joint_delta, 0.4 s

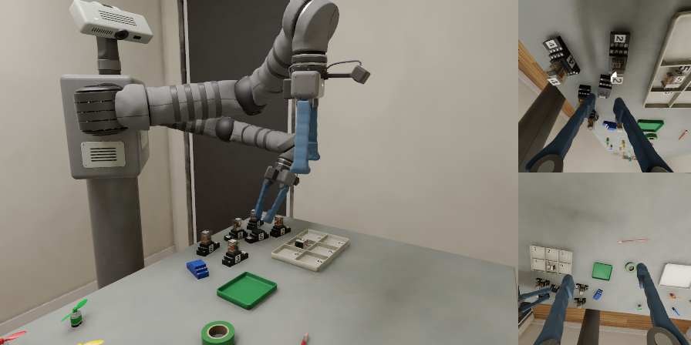R joints 94 -10 68 95 26 146 64, 451 -514 327, 0 0 -100, -49 -87 0, 124. L joints 75 2 -87 65 139 -105 120, 462 -111 75, -45 -22 -87, 44 -90 0, 37. Camera 222 -1122 444, 21 95 -21, 98 -22 0

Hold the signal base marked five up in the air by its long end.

L498500499497500497493500
